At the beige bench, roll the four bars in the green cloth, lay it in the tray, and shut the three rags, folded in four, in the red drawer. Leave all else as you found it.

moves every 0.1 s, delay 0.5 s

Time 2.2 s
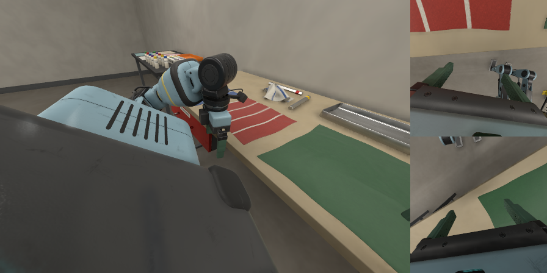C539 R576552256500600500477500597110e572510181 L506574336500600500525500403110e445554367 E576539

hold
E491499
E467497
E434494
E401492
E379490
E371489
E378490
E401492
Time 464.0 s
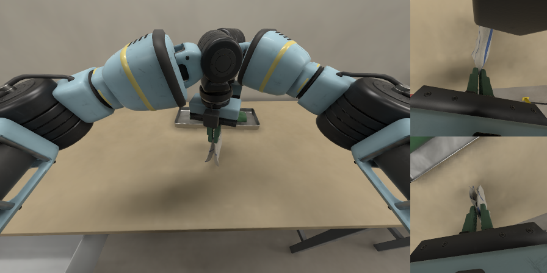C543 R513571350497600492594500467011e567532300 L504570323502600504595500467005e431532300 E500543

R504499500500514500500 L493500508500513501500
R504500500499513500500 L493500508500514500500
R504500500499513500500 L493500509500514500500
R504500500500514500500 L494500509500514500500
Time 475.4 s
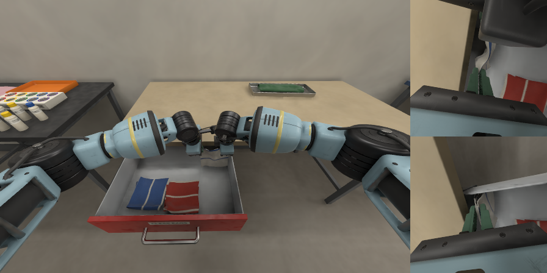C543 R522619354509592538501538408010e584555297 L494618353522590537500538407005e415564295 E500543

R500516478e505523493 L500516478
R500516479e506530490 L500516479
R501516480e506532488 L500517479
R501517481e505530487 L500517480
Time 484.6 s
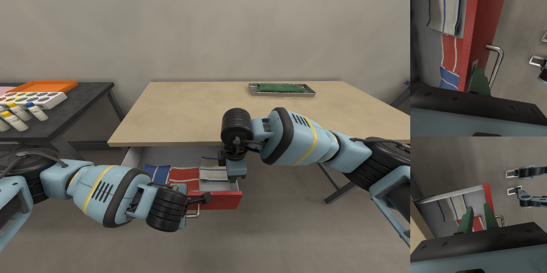C543 R523605313509600501501501400024e591560294 L479627303500590543500543410000e404565291 E500543

L497500524506500500500
L496501525506500500500
L496501525506500500500
L496501524506499500500e501497501
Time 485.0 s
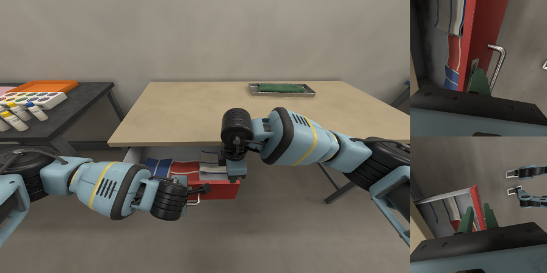C543 R523605313509600501501501400024e591560294 L478627314499586551500551414000e403564291 E500543

L497501524506499500500
L497501525506500501500
L496501525505500501500
L496501525505499500500
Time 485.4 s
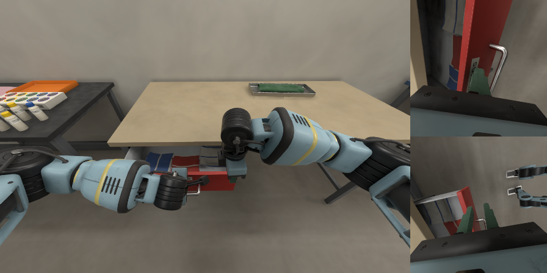C543 R523605313509600501501501400024e591560294 L478627324500581558500558419000e403564291 E500543

L496500524505499500500
L496500524506500500500
L497501524506500500500
L497501524505499500500e504499502
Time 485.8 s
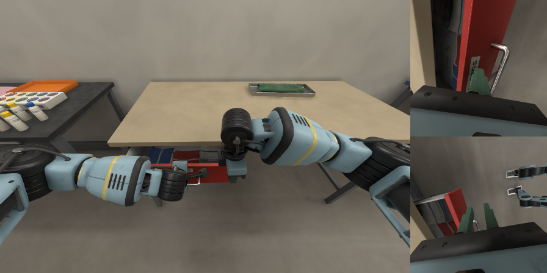C543 R523605313509600501501501400024e591560294 L477628334500577564500564423000e403563291 E500543

L497501524505499500500e505498502
L497500524504500500500
L497500523503500500500
L497500521
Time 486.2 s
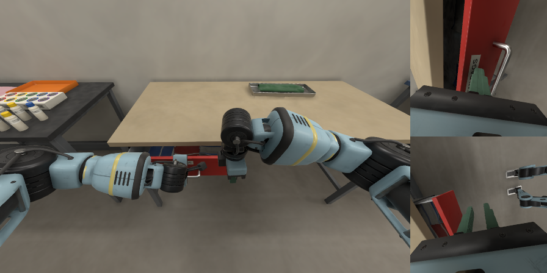C543 R523605313509600501501501400024e591560294 L476628344500571570500570429000e404564291 E500543

L497500517
L498501513501499500500
L498501509
L500500504501500500500
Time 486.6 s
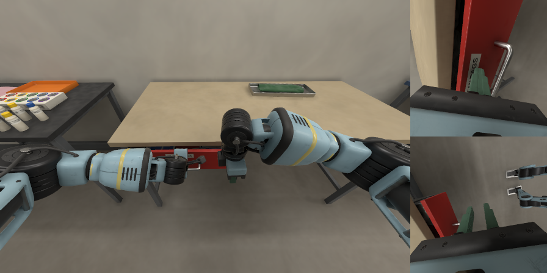C543 R523605313509600501501501400024e591560294 L475628354500567574500574433000e406564292 E500543

L501500500
hold
hold
L500500501
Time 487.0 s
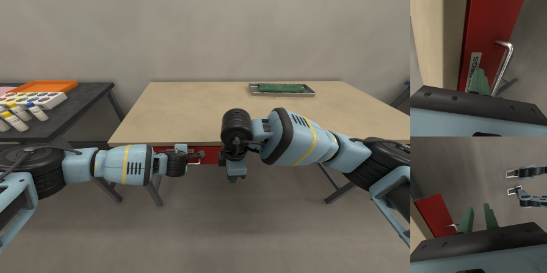C543 R523605313509600501501501400024e591560294 L474628360499566575501575434000e407564293 E500543

L500500502
L501500503
L500500504
L499500505
L500500505
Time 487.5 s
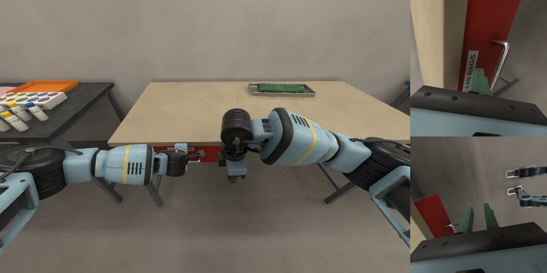C543 R523605313509600501501501400024e591560294 L474628360499566575501575434000e407564293 E500543

hold
L500500501
L500500502
hold
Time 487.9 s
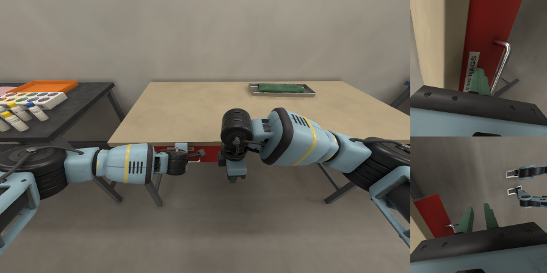C543 R523605313509600501501501400024e591560294 L474628361499566575501575434000e408564293 E500543

hold
R500500501500499500536 L499497495498500500520
L498494487496500500540
R500500500 L497492477493501500540e489487499
L495488470490501500540
L492485467487500500528
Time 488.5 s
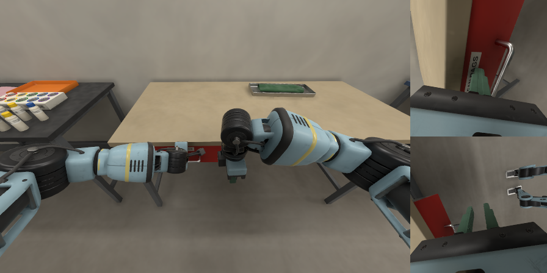C543 R523605313509600501501501400024e591560294 L474628362499566575501575434000e408564293 E500543

L490484467485500500500
L488483468484500500500
L487483468484500501500
L487483468484500501500
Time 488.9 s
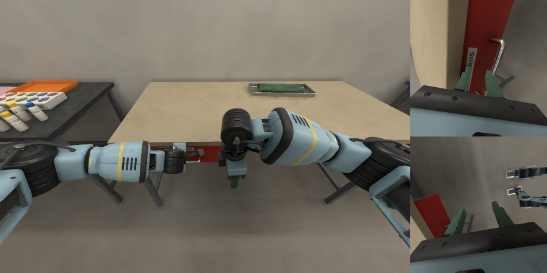C543 R523605313509600501502501400060e591560294 L473624353500573568500568427046e403559292 E500543

L488482469484499500500e487482494
L488482469484499500500
L488482469484500500500
L490484472486500500500
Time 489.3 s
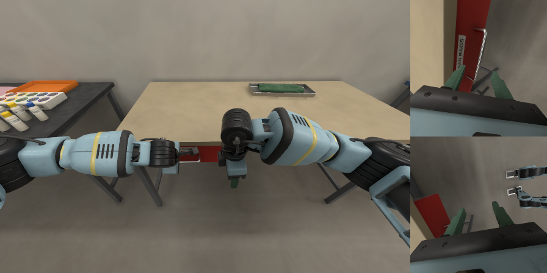C543 R523605313509600501502501400060e591560294 L468617339500587550500550413060e396552290 E500543

L492487477488500500500
L494491484491500500500
L496494490495500500500
hold
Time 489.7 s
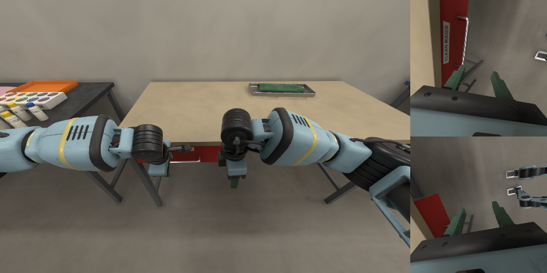C543 R523605313509600501502501400060e591560294 L463609325500596528500528404060e390545286 E500543

L499500499499500500500
hold
L500500500
hold
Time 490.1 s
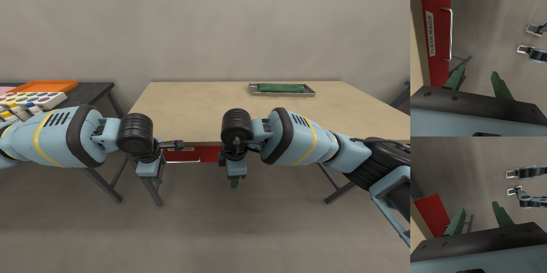C543 R523605313509600501502501400060e591560294 L460604317500599516500516401060e387543284 E500543

hold
hold
hold
hold
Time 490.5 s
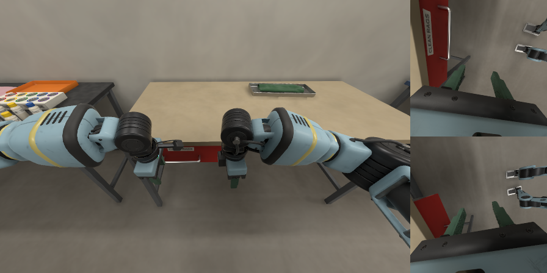C543 R523605313509600501502501400060e591560294 L460604317500599515500515401060e387543284 E500543

hold
hold
hold
hold
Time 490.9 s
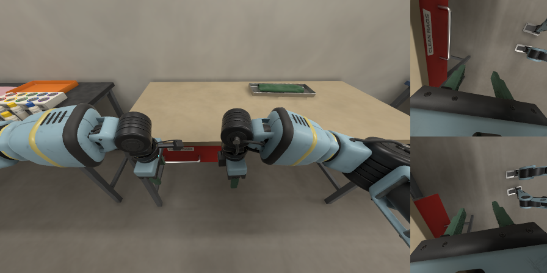C543 R523605313509600501502501400060e591560294 L460604317500599515500515401060e387543284 E500543

hold
hold
hold
hold
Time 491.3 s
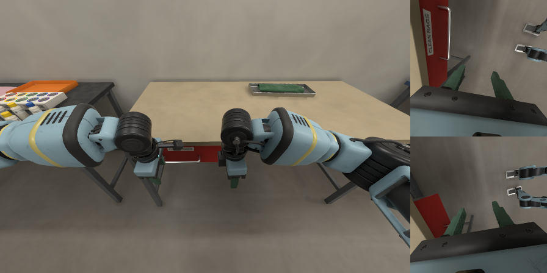C543 R523605313509600501502501400060e591560294 L460604317500599515500515401060e387543284 E500543

done
